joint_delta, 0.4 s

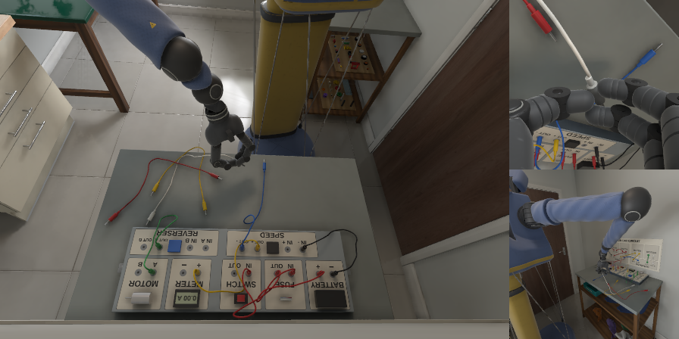R joints 85 79 -122 126 -36 -20 14, 535 -393 105, 28 25 -93, -35 92 14, 0, tips 0 -11 159, 15 12 161, -15 2 157. Torso joints 874. Base. Camera 961 -482 793, -49 17 -86, 21 97 8

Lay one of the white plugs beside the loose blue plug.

R468465460494542539298500t500508495i500488494m500498499 B500500500
